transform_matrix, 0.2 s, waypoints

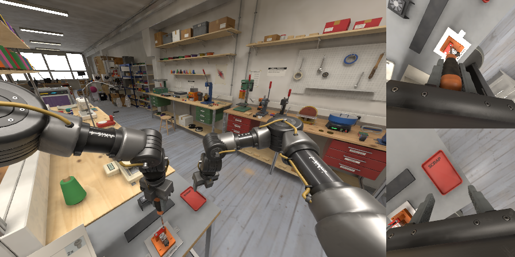R 560 -249 148, 31 0 -95, 1 -100 0, 69. L 489 -35 211, 0 0 -100, -71 -71 0, 29. Base. Camera 136 -34 673, 85 -33 -40, -36 -93 0
right matrix: 0.950 0.006 0.312 0.560 0.006 -1.000 -0.002 -0.249 0.312 0.004 -0.950 0.148; gripper: 0.069
left matrix: 0.709 -0.705 -0.002 0.489 -0.705 -0.709 0.004 -0.035 -0.004 -0.001 -1.000 0.211; gripper: 0.029
base: 0.000 0.000 0.000

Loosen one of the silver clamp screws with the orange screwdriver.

left matrix: 0.282 -0.959 -0.003 0.492 -0.959 -0.282 0.001 -0.034 -0.002 0.002 -1.000 0.212; gripper: 0.000
